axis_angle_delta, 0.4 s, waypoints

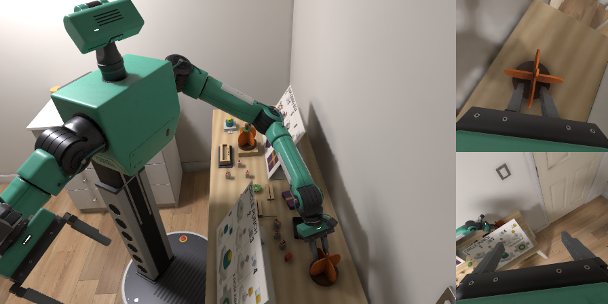R 424 -475 549, 71 24 -67, 18 -97 -15, 110. L 730 57 73, 38 -32 -87, -65 -76 -1, 30. Base. Camera 817 -586 1034, -42 65 -63, 87 49 -8

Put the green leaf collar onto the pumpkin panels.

right position: 0.0 0.0 0.0; rotation: -0.63 -0.78 0.01 0.1
left position: -1.2 0.7 4.8
base: 0.0 0.0 0.0
